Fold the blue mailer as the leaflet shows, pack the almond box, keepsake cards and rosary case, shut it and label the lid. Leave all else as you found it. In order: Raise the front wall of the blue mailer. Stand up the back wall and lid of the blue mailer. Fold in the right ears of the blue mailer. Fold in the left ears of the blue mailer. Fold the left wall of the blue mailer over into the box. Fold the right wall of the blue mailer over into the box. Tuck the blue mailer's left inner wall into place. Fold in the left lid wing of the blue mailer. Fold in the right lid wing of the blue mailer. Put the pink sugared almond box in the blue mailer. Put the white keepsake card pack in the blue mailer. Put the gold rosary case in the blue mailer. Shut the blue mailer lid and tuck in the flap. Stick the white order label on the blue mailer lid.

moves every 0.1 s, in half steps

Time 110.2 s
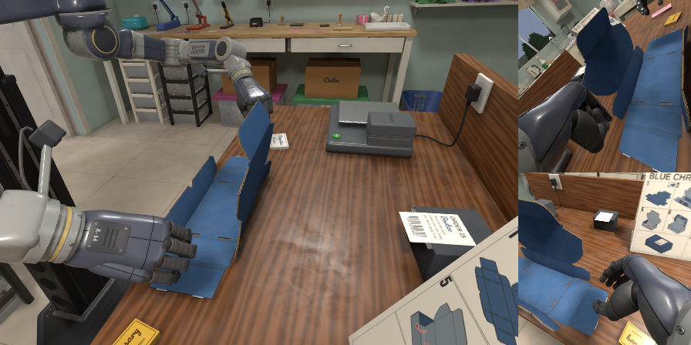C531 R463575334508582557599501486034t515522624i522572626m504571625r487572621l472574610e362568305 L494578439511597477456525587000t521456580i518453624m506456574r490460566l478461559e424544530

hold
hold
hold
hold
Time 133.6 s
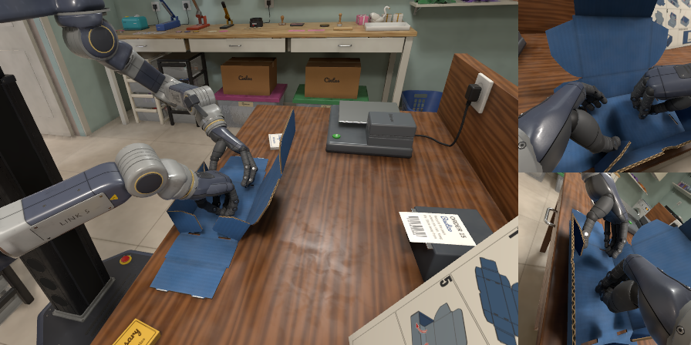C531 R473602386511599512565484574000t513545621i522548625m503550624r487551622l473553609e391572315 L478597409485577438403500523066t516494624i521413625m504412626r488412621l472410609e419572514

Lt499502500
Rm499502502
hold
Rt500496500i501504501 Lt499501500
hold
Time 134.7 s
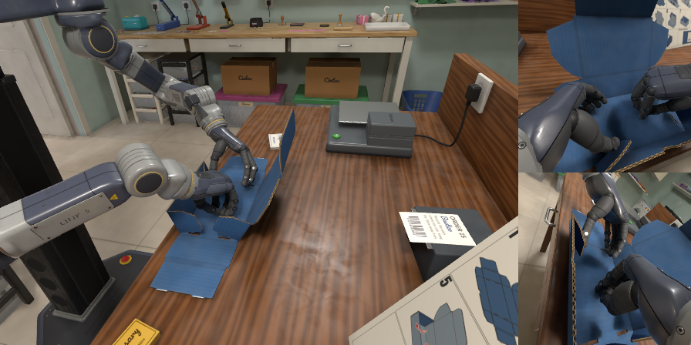C531 R473602387511599512565484574000t512543620i523548625m503550624r487551622l473553609e391572315 L478597411485577438403500523067t514494624i521413625m504412626r488412621l472410609e419571515

L529492576
L530488585e483448552
L526484584t501500500e479450547
L522480583e475460538
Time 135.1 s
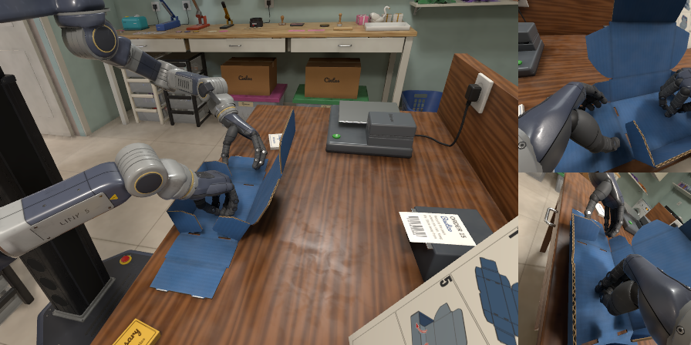C531 R473602387511599512565484574000t512543620i523548625m503550624r487551622l473553609e390572315 L485595429486577437403500523067t514494624i521413625m504412626r488412621l472410609e415561526

Rt499498501 L515482562e479474525
Ri501504501 L507492528e490488510
hold
hold
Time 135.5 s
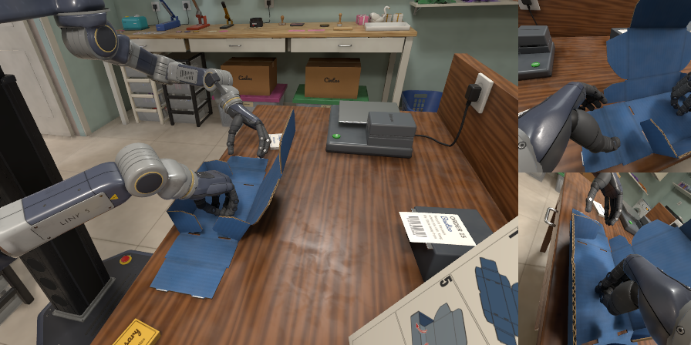C531 R473603387511599511565484574000t512542620i523547625m503550624r487551622l473553609e391572315 L487593437485577437403500523067t515494624i521413625m504412626r488412621l472410609e412557529

Rt501504500i500501501m500500502
Rt503515495i499495498m501497500
Rt504524489i497488494m501494498
Rt504522489m501493497 L498500498
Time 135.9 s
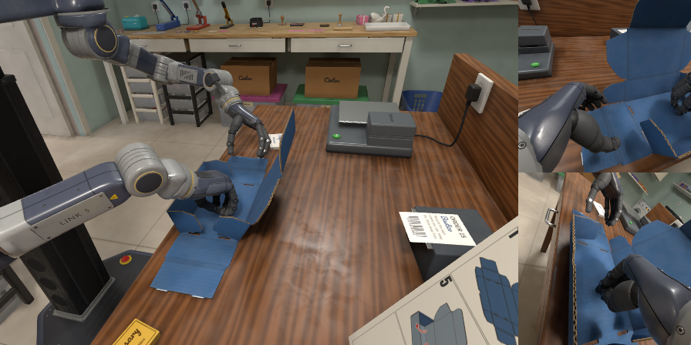C531 R472602387511599512565484574000t511547620i520547624m502550624r487551622l473553609e391572315 L487593437485577437403500523067t515494624i521413625m504412626r488412621l472410609e412557529

Rt505521490i499487494
hold
hold
L538502493
Rt507518491i503491495m502494498 L573504487
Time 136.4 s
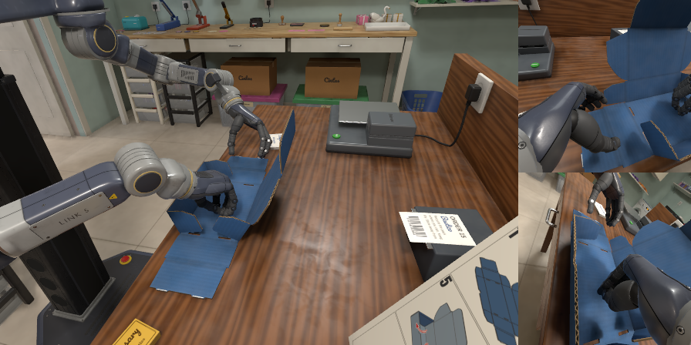C531 R472602387511599511565484574000t509548620i517546624m502551624r487551622l473553609e391572315 L490593437486577437403500523067t515494624i521413625m504412626r488412621l472410609e415558528

Rt506510495i504495498m502496499 L573508479e566496473
Rt504501499i503500500m501499501 L556512473e553496475
Rt500493502i500506503m501501502 L528514470e534502478
Rm500501502 L504516468e517508485
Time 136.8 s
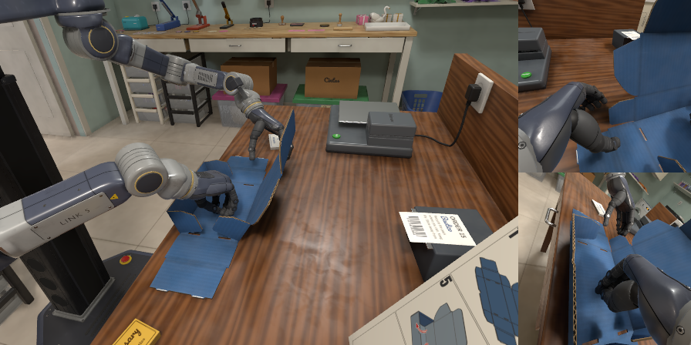C531 R472602387511599511565484574000t512547620i522545624m503551624r487551622l473553609e391572315 L502595431485577437403500523067t515494624i521413625m504412626r488412621l472410609e426557522

Ri501505502 L483516471e501510492
Rt501496501 L470510476e490510500
Ri502505502 L459506489e478508508
Rt500496501 L454502498e469508513
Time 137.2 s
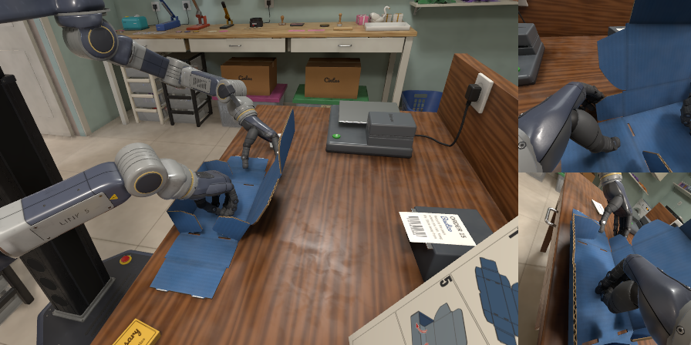C531 R472602386511599511565484574000t512545620i522545624m503551624r487551622l473553609e391572315 L496598426486577437403500523067t515494624i521413625m504412626r488412621l472410609e425559522

Rt500496501i502506502 L451500499e465508512
L452500495e468510510
L455500488i499501500e475512504
Ri502506502m499502503 L460500476e484514497
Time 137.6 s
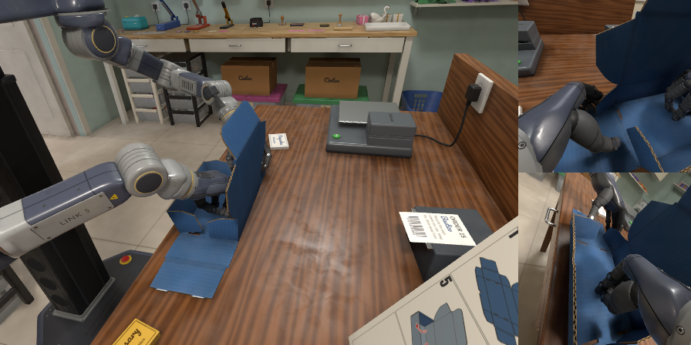C531 R472603387511599511565484574000t512545620i522545624m503550624r487551622l473553609e391572315 L486598426486577437402500522068t515494624i521411625m504412626r488412621l472410609e417562524

L468500466
L475502459i501502501
Rt499496501i502507502 L484502452
L493500448i502503501
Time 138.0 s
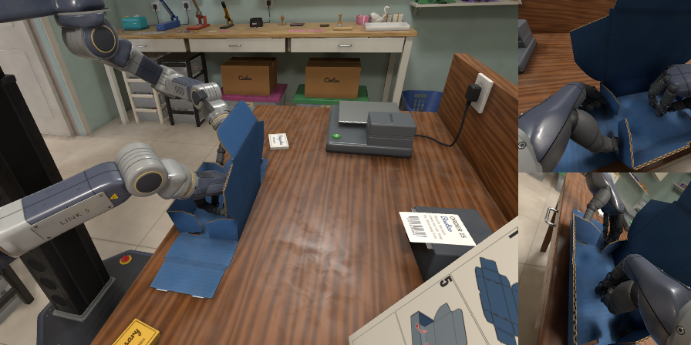C531 R472603387511599511565484574000t512544620i523545624m502550624r487551622l473553609e391572315 L481598418486577437402500522067t514494624i520413626m504412626r488412621l472410609e417566520

L502500445t501499500
Ri502506502 L507500450i501500500
Rt500496501m499503503 L504500468i500499499
Li500499499
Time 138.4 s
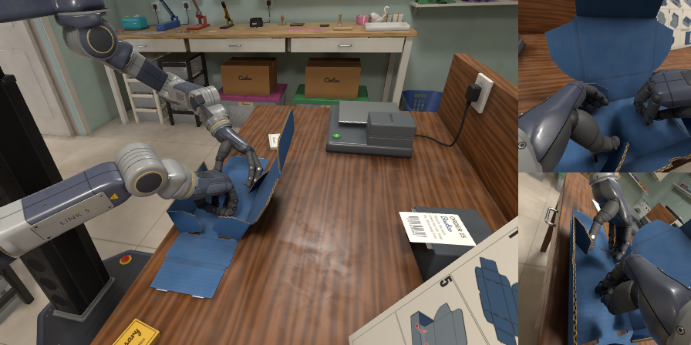C531 R472603387511599511565484574000t512544620i523546624m502550624r487551622l473553609e391572315 L481598408485577438403500523065t515493624i522414626m504413625r488412621l472410609e423570513

Li499498500
Lt500501500
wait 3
Lm501499500
Lt500502500
hold
hold
Lm500498500
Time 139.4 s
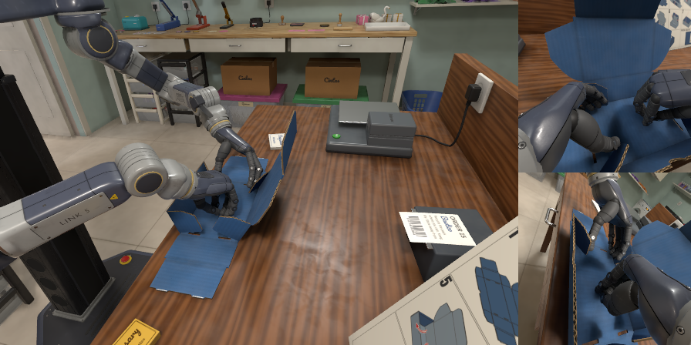C531 R472603387511599511565484574000t512543620i523546624m502550624r487551622l473553609e391572315 L481598408486577437403500523066t515494624i521412626m505413625r488412621l472410609e423571513

hold
hold
hold
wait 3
Lt501501500m499499500
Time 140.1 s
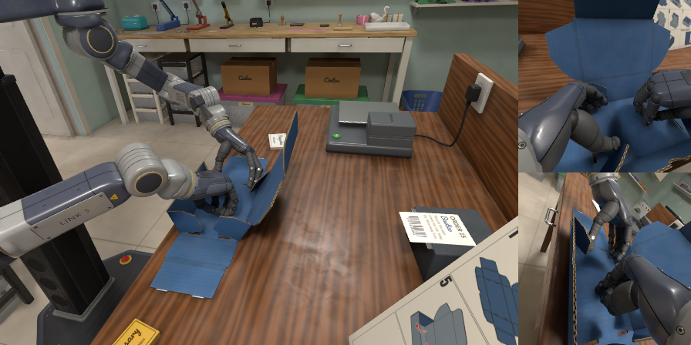C531 R472603387511599511565484574000t512543620i523546624m502550624r487551622l473553609e391572315 L481598408486577437403500523067t515494624i521412626m504413625r488412621l472410609e423571513

L501500506
Rt499498501 L502498537m499499499e486478532
Rm500502503 L501494571t500501500
L505490586
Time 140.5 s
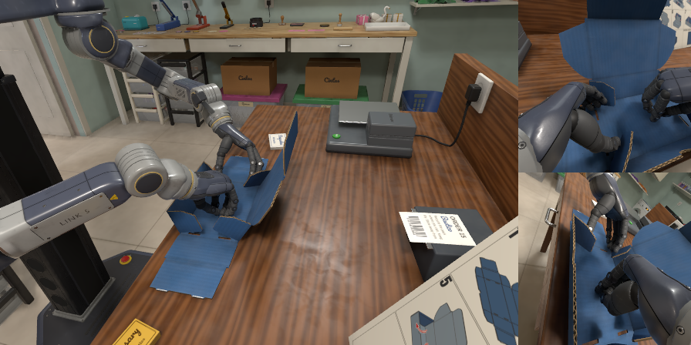C531 R472603387511599512565484574000t511543620i523546624m502550624r487551622l473553609e391572315 L482597417486577437403500522067t516494624i521412626m503412625r488412621l472410609e419566519

L509486587t499499500i500498500m501500501
L513482586t500494500i500501500m501502501
Ri501505502 L514482578t500499500i500501500m500501501
L510486546t500497500i500501500m500501500e484474520
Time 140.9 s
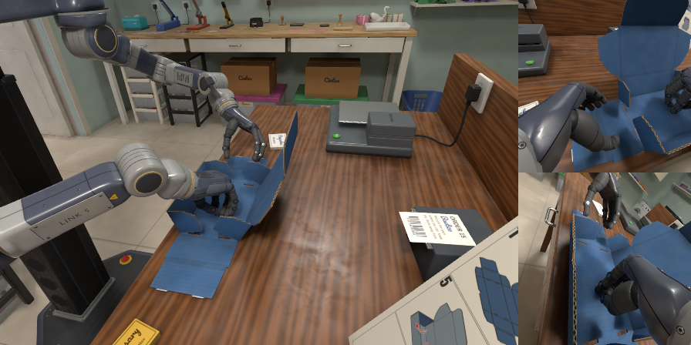C531 R472602387512599511565484574000t511542620i523547625m503550624r487551622l473553609e391572315 L484593436486577437403500523064t515491624i521413626m504413626r488412621l472410609e411557529

Ri501504501 Lt500503500e499486508
hold
hold
hold
L500500500t500505500i500493498m500497499r500499500
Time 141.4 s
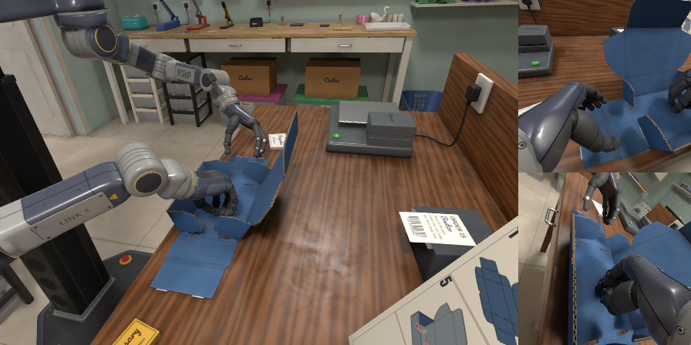C531 R472602387511599511565484574000t512542620i523548624m503550624r487551622l473553609e391572315 L485593437485577437403500523066t515494625i521413626m504413625r488412621l472410609e411555530

Lt498519498i500480494m500485497r500492499l500497499
Rt499499501i500502501m500502502 Lt498530492i500469489m500470491r500482497l499488495
Lt502534484i500471487m500464486r500470491l498474485
Lt502524485i500481490m500476489r500470487l498474481
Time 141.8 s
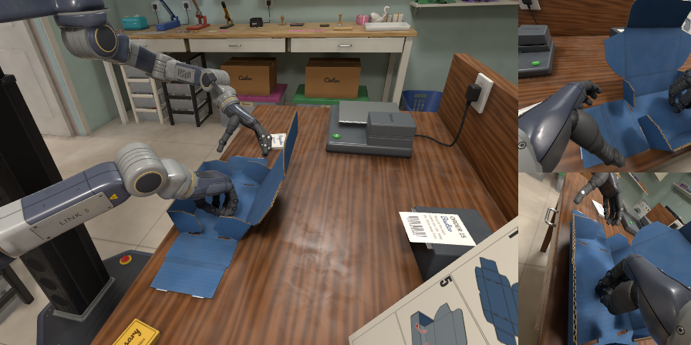C531 R472602387511599511565484574000t511542621i523548625m503550624r487551622l473553609e391572315 L485593438485577437403500523096t514524617i521382615m504383617r488392618l471396603e411555530

Rm500501502 Lt500511490i500488491m500488492l498479481
Rt499499500 Lt499503496i500494495m500494496r500490493
Lt500501497r500494495l499494493
Rt500504499i499499500m500499501 L501502496500502500500m500498499r500496497l499497496
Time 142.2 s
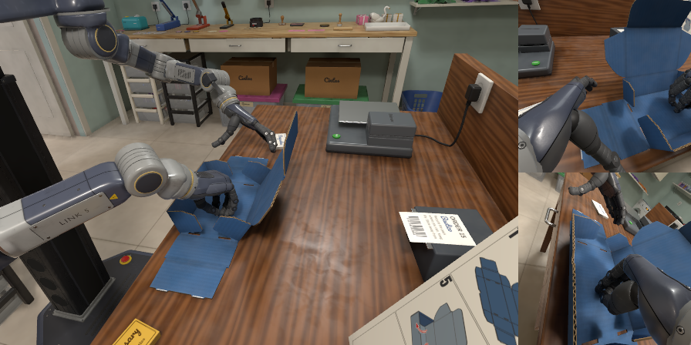C531 R472602387511599511565484574000t511542621i523548625m503550624r487551622l473553609e391572315 L485593438485577437403500523096t515535607i521371607m504370609r487371606l470377586e411555530

Rt502516494i498493497m501496499 L511516484498514502500t500501499
Rt504525489i498487494m501493498 L521528471496526501500
Rt505523489m501493497 L522530465496528501500
Ri500487494 L517526462496524501500
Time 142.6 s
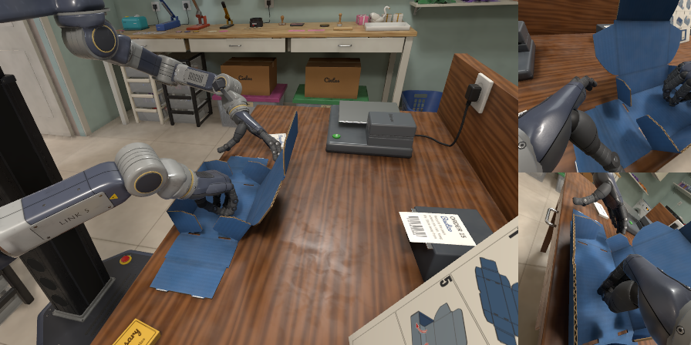C531 R472602387511599511565484574000t509546620i517546624m502550624r487551622l473553609e391572315 L488597432475575439407500538096t515536606i521370607m504369608r487369604l470377586e418559525

Rt508522489 L507518461496516501500
Rt508522490m502492497 L497510461496508501500e524508482
Rt506515494i502492497m502495499 L493506460
Rt504506498i503497499m501497500 L489504459498500502500
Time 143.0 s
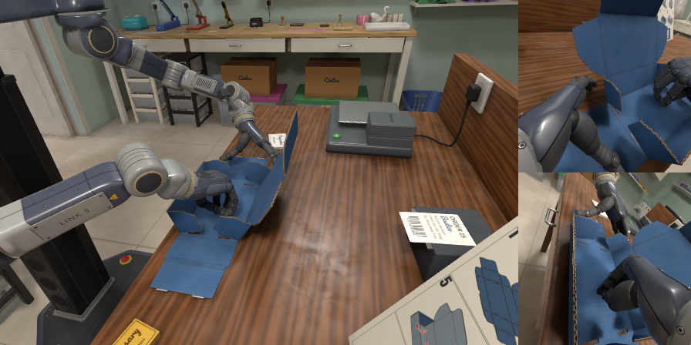C531 R472602387511599511565484574000t511548620i520546624m502551624r487551622l473553609e391572315 L488600424469573439411500545096t515536606i521370607m504369608r487369604l470377586e424561521

R494526497t503497501i503502501m501500502 L487502461496500501500
Rt502495501i501504501 L483502469
Rm500501502 L478502478498498500500
Rt503507497i500498499m500498500 L473500483498496502500
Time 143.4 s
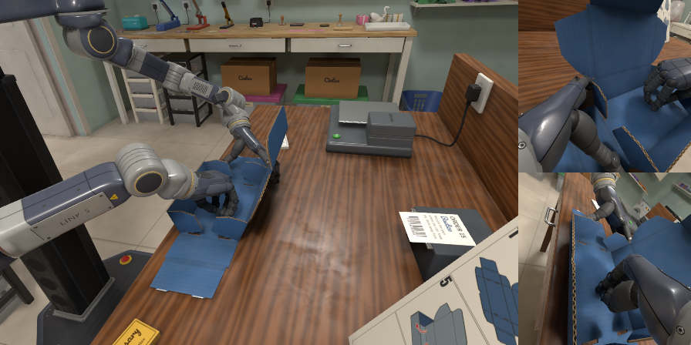C531 R473603387511599511565484574000t512545621i522547624m503550624r487551622l473553609e391572315 L485601417469571437411501545096t515536606i519369606m504369608r487369604l470377586e425563519

Rt505518492i499491496m501495499 L467500490i502501501e488496512
Rt506523489i498489494m501493498 L465500494502496500500i503502502
Ri497491495 L475502489502488500500i503502502
L483502481500480500500i503503503
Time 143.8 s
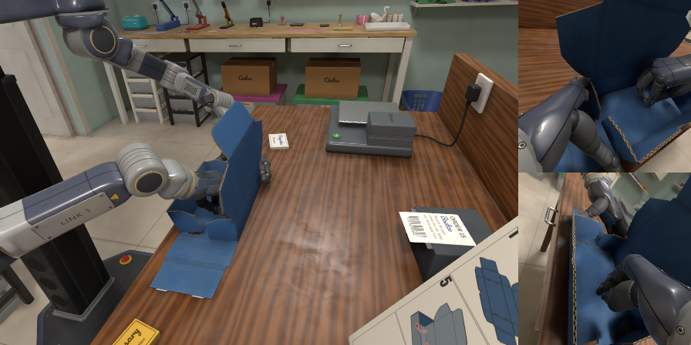C531 R472603387511599511565484574000t510548620i518544623m502550623r487551622l473553609e391572315 L479601416473571434408500538096t515536606i520369605m504369608r487369604l470377586e421562522

Rt508521490i502490495 L486500477500476500500i503503503
Rt509522490i501490495m503492498 L488500476502478500500
L491500480502486500500i503504504
Ri500491495 Li503503503
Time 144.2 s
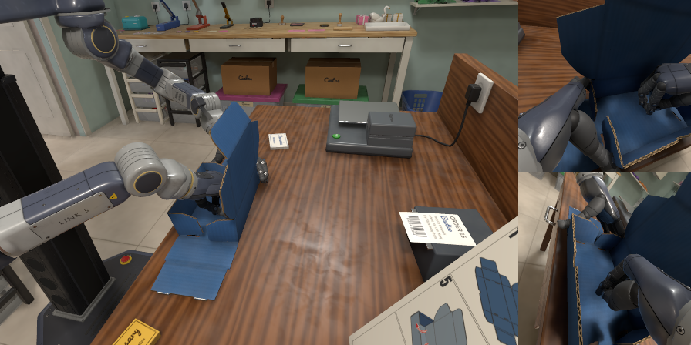C531 R472603386511599510566485574000t513549621i521543623m504550624r487551622l473553609e390572315 L478600413483570431403499523096t510536606i521370607m504369608r487369604l470377586e417568519

Rt504514494i499496498m500495499 L496502487t506500501
Rt502505497i500501500m499497500 Lt508500501i502502501
Rt501497500i501505502m499500501 Lt507498503i501504503m500503503r500503502l501503504
Rt501495501i502506502m499501502 L496502487t505491508i500503501m500512509r500511509l502511510
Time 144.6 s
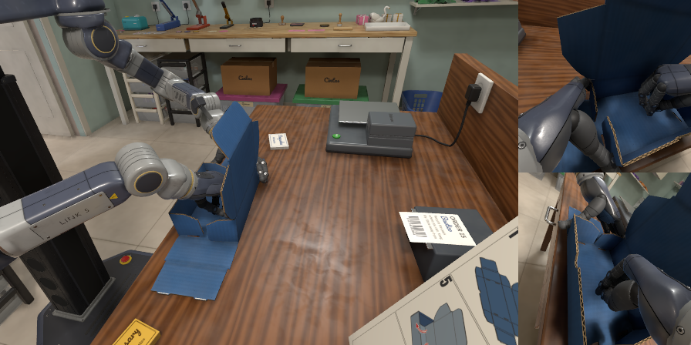C531 R472603386511599511565485574000t512547621i521543623m503549623r487551622l473553609e391572315 L478600414483570431403499523096t511536607i521371608m504371610r487371606l470380589e417568519

Rt500495501i502506503m499502503 L498500487t505488510i500501501m500513510r500512510l502512511
Ri503507503 L500498490t505488510m500513509r500512509l501510508
Rt502504499i501503502m500500502 L501498492t506488509i501500500m500511507r500512508
Rt503515494i500497499m501497500 L503498492i502501501m500501500r500503502l499497498
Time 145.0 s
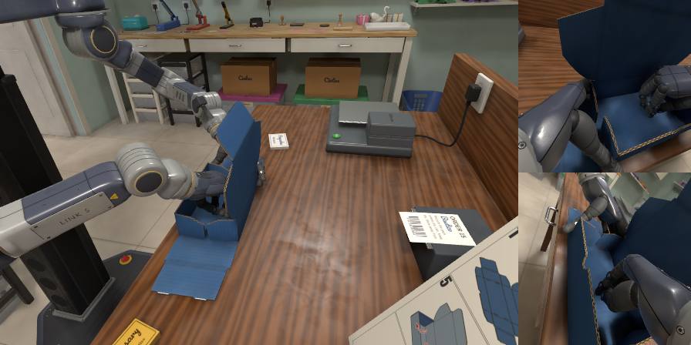C531 R472603386511599511565485574000t512547620i522543623m503549623r487551622l473553609e391572315 L479600414483571431403499523096t510530613i519373609m504383621r488385617l473394601e418567519

Rt505522489i498493496m501495498 L503496492t505496502i502504502m500501499r500498499l498492494
Ri498493496 L505494493t505499500m500502499r499498498l499493495
Rt505520490m501494498 L507494495t504501498i502503502e504496499
Ri500492496m502493498 L505494497m500504501r500501500e504496501
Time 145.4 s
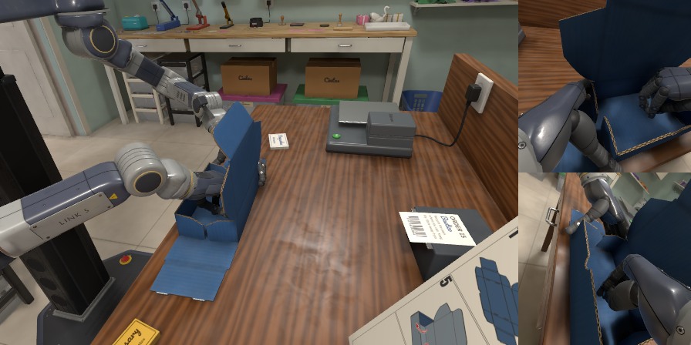C531 R472603386511599511565485574000t510550620i518542622m502551623r487551622l473553609e390572315 L480600413483571431403499523096t510531611i519376611m504383619r487383616l472386596e418567519

Rt507517491i501493497m502493499 L504494499t505499500i502499500
Rt505510496i504498500m502495500 Lt505496503m500502501
Rt503502499i504503501m501498501
Rt500494502i503507503m500501503
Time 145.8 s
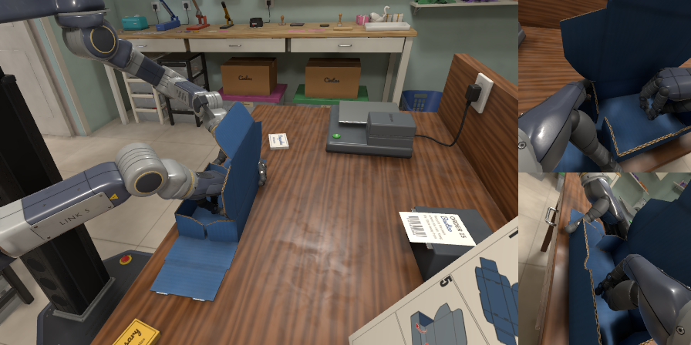C531 R472603386511599511565484574000t512548620i522543623m503550623r487551622l473553609e391572315 L480600413483571431403499523096t510531611i520375611m504383619r488384616l472386595e419566519

hold
Rt499495501i502506502
Rm499502503
Ri503506502
Rm499503503 Lt503497502i501499499
Rt498496500
Rm499504504
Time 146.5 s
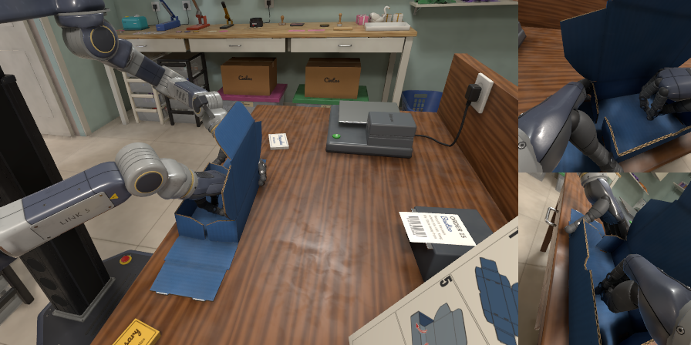C531 R472603387511599511565484574000t512547620i523544623m502549623r487551622l473553609e391572315 L480600413483571431403499523096t510531611i520375611m504383620r488384616l472386595e419567519

Rt499495501
Rt498495501i503507503
hold
Ri504507503m498505504
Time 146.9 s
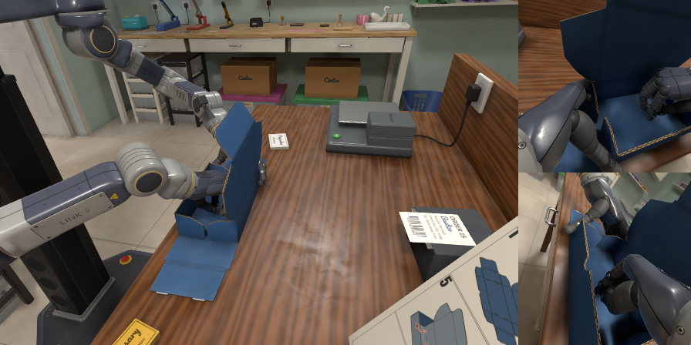C531 R472602387511599511565484574000t512545619i523545624m503549624r487551622l473553609e391572315 L480600413483571431403499523096t510531611i520375610m504383620r488384616l472386595e419567519

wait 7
Rm498506504 Lt503496502i501499499m501502500
Rt499496500i503507502
hold
hold
Rt499496501
hold
hold
hold
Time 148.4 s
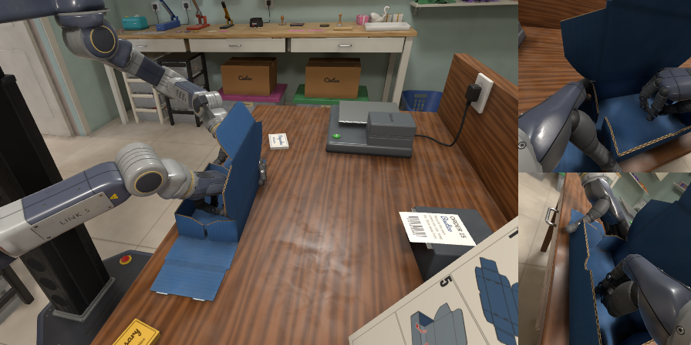C531 R472603387511599511565484574000t512543619i524544624m502549623r487551622l473553609e391572315 L480600413483571431403499523096t509531611i520375610m505383619r488384616l472386595e419566519

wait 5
Rm498505504
hold
hold
hold
hold
Rm499505504 Lt504495504
hold
hold
hold
Rt500498501 Lt503498501m500503501
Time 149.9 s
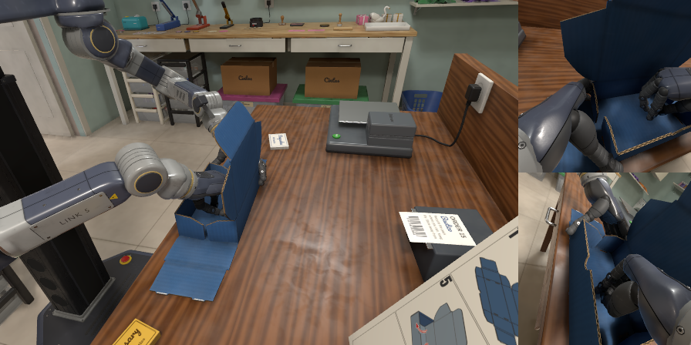C531 R472603387511599511565484574000t512543619i524545624m502549623r487551622l473553609e391572315 L480600413483571431403499523096t510527614i520374610m505382619r488384616l472386595e419566519

Li501500500m500505501
Ri503506502
Lt503499501i501501501m500506502
Lt502498501i501502501r500501500
Ri502506502
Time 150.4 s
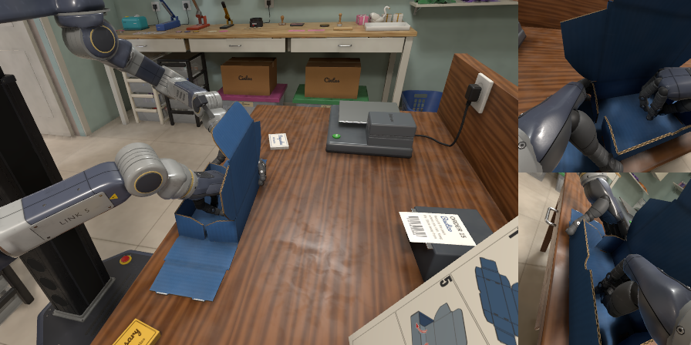C531 R472603387511599511565484574000t512543619i524545624m502549623r487551622l473553609e391572315 L480599413483571431403499523096t510526614i520376611m505383619r488385616l472386595e419566519

Rm499504504 Lt502497502i501501501m500507502
hold
Lt502496502i501501501m500509502
hold
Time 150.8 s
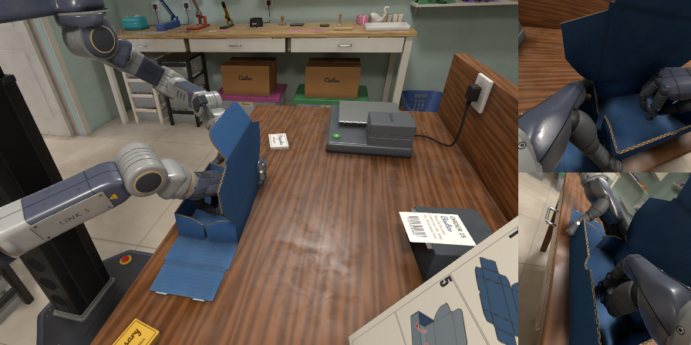C531 R472603387511599511565484574000t512543619i524545624m502550624r487551622l473553609e391572315 L480599413483571431403499523096t510525615i520377612m505383619r488385616l472386595e419567519

Rt499499502 Lt503495502i501502501m500509502
Lt503494502i501502501m500510502
Rt499499501 Lt503493504m500509502
Lt501499501i500501500m500504501
L503498494t500501500i500499500m500499500
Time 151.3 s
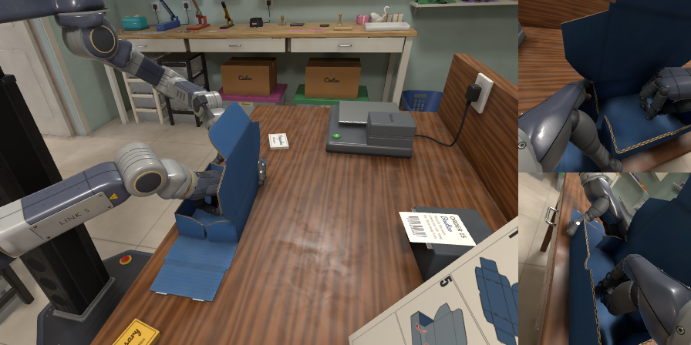C531 R472602386511599511565484574000t512543620i524546624m502550624r487551622l473553609e391572315 L480599413483571431403499523096t509525616i520378612m505382619r488385616l472386595e419566519

Ri502504501 L503500492t498502498i500497498m500498498r500498499l500498498
L503502492t498503497i501496497m500497497r500496497l500497497
Ri501504501 L503504492t500504497m500496497r500495496l500495496
L501504492t505509491i502497498m500491492r500488491l498491491
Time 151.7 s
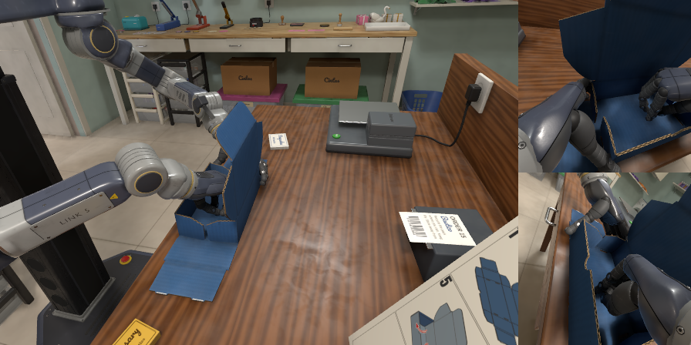C531 R472603387512599511565484574000t512543620i524545624m502549623r487551622l473553609e391572315 L480600413483571431403499523096t507530612i519373609m504378616r487380612l472383592e419567519

L499504494t508508492i502497498m500491492r500489492
L499504494t508509491i503497498r500492494l498494493
L501504492t514511490i503497498
L501504492t512507493
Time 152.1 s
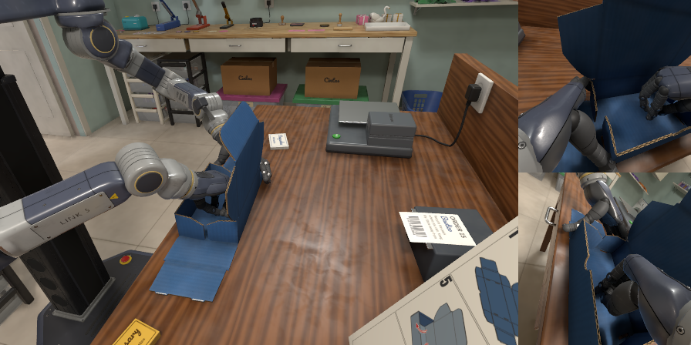C531 R473603386512599511565484574000t512542620i523545624m503549623r487551622l473553609e391572315 L480601412483571431403499523096t509537604i522369606m504370609r487370605l470376585e419568518

L501496506t514503497i501499500
Rt500499500 L506486523t514502499i500500501
Rm498505504 L510482536i499501501
L510480546t502500500
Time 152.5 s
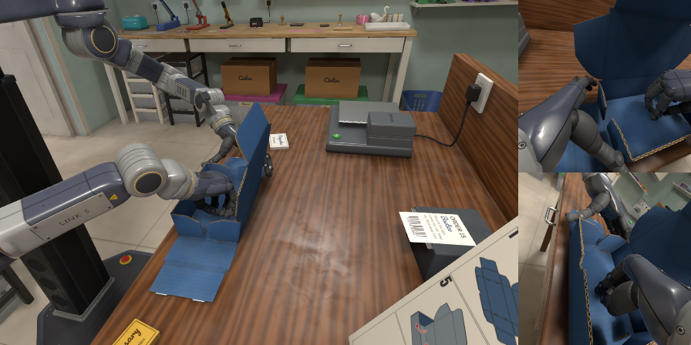C531 R472603386512599511565484574000t512542620i523545624m502549623r487551622l473553609e391572315 L481598418484571431403500523096t523538605i522369607m504370608r487370605l470376584e418564522

L511474551t494499501e490458535
Rt500499500 L511468553t493499501e488454534
L512462557t495499501e482458531
L513456561e477464528
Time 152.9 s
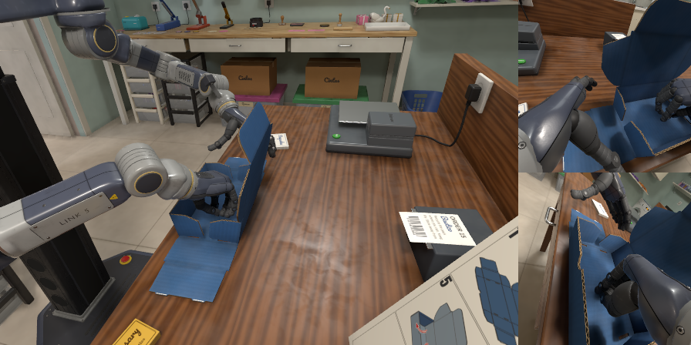C531 R472603386512599511565484574000t512542619i523545624m502549623r487551622l473553609e390572315 L484590431484571431403500522096t516537606i521370607m504370608r487370605l470376584e415555529

L515452566e473470524
L515450566e474476520
L508466544e484486511
Ri501504501 L503488515e493496505
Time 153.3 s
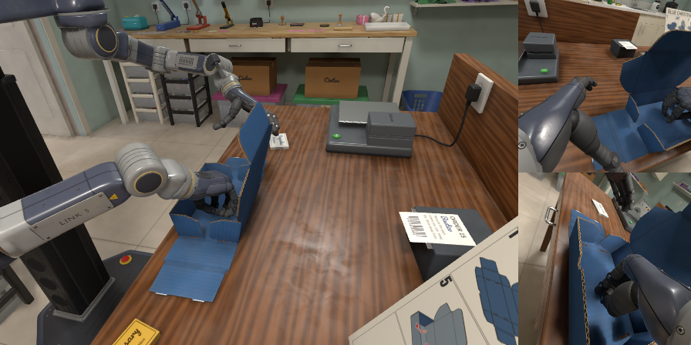C531 R472603386512599511565484574000t512542619i523545624m502548623r487551622l473553609e391572315 L487581442484571431403500523096t515536606i521370607m504370608r487370605l470376584e410549534

L502498500
hold
hold
Lt509493506i500499499m500499500
Lt542467511i502495497m500495500r500497499l499499499
